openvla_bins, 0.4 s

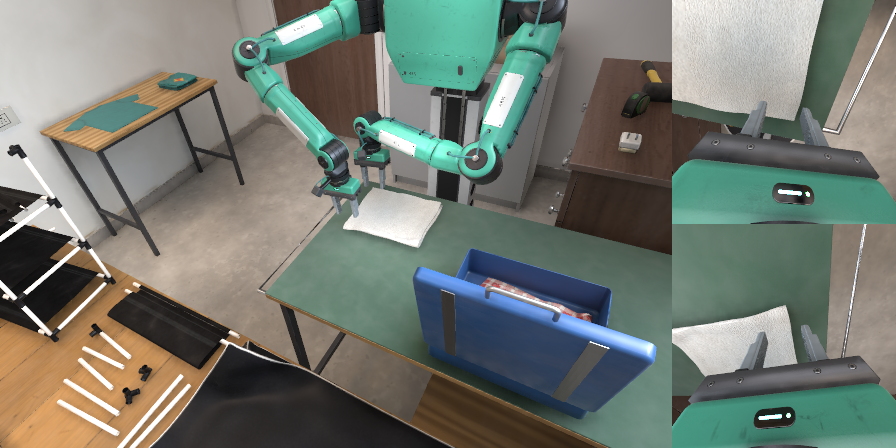R 35 -40 1277, 21 74 64, -84 -19 50, 51. L 130 -136 1374, 14 84 53, -85 -18 50, 50. Base. Camera 1610, -11 -75 -65

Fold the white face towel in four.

129 129 128 129 126 125 117 127 128 130 127 127 127 117 128 128 128
